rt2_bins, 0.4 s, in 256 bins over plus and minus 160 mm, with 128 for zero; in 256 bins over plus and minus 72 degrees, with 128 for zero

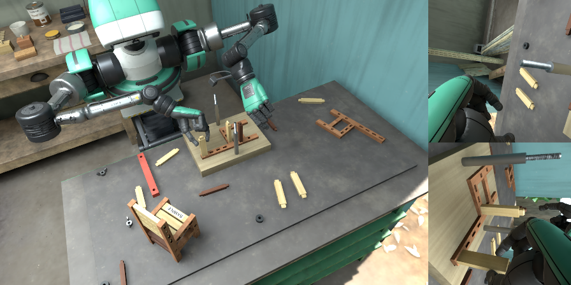R 471 85 125, 72 2 -70, -1 100 2, 13, tips 16 28 124, 15 67 125, 6 45 63, -10 43 56, -22 42 51. L 548 283 190, 25 48 -84, -89 45 -1, 22, tips 15 -21 124, 15 -73 125, 7 -43 74, -10 -40 66, -22 -39 60. Base. Camera 1126 -80 843, -64 21 -74, 40 91 -9

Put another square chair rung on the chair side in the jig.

0 137 125 166 132 139 115 214 128 127 128 128 128 128 128 127 134 128 126 133 128 126 132 163 122 90 134 125 79 196 128 128 128 128 128 128 128 128 128 128 128 128 128 128 128 128 128 128
